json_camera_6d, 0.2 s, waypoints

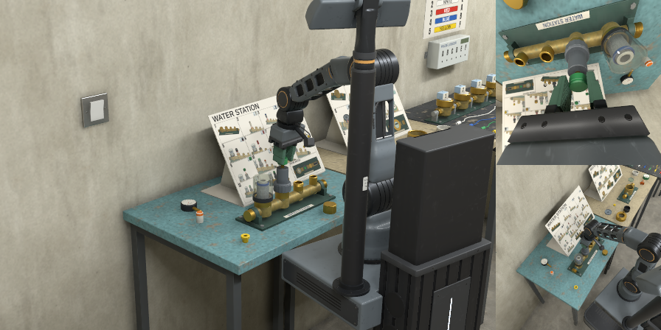R 104 -24 2109, -12 88 45, -70 25 -67, 29. Camera 885, 0 -94 -35
{"arm": {"position": [0.104, -0.024, 2.109], "rotation": [0.702, 0.398, -0.591, -0.702, 0.246, -0.668], "gripper": 0.029}}

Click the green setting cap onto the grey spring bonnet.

{"arm": {"position": [0.104, -0.015, 2.111], "rotation": [0.702, 0.398, -0.591, -0.702, 0.246, -0.668], "gripper": 0.000}}
